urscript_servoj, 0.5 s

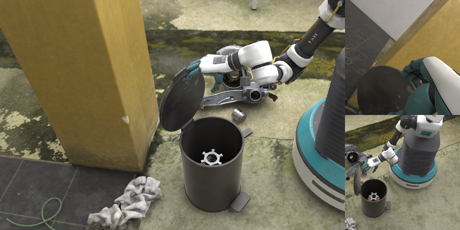R joints 36 22 127 -29 -97 45, 529 -429 611, 18 -36 -92, 54 -74 40, 74, tips 15 2 125, 21 91 126, 4 91 125, -12 92 122, -28 94 108. Torso joints 8. Camera 1152 203 1441, -41 -54 -74, -73 68 -9
servoj([0.6271, 0.3838, 2.2080, -0.5098, -1.6904, 0.7838])
rq_move(58)
set_thumb([0.015, 0.002, 0.125])
set_index([0.021, 0.091, 0.126])
set_middle([0.004, 0.091, 0.125])
set_ring([-0.012, 0.092, 0.122])
set_little([-0.028, 0.094, 0.108])
set_torso([0.008])

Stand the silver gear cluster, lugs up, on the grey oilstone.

servoj([0.5133, 0.3524, 2.1837, -0.2182, -1.6366, 0.7347])
rq_move(59)
set_index([0.021, 0.092, 0.126])
set_little([-0.027, 0.094, 0.107])
